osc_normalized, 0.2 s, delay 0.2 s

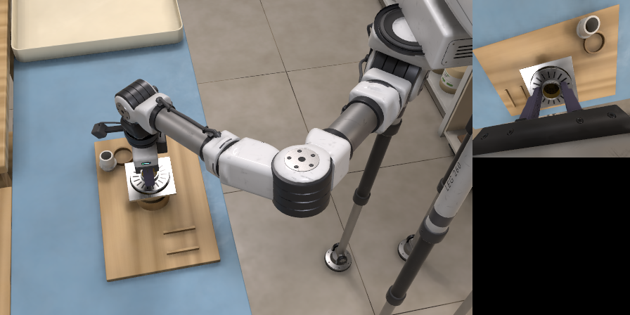R 734 -14 109, 0 0 -100, 0 -100 0, 38. Base. Camera 705 743 1156, -12 -59 -80, -98 18 2

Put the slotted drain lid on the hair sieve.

[0.002, 0.000, -0.025, 0.000, 0.000, 0.000, 0.99, 0.000, 0.000, 0.000]
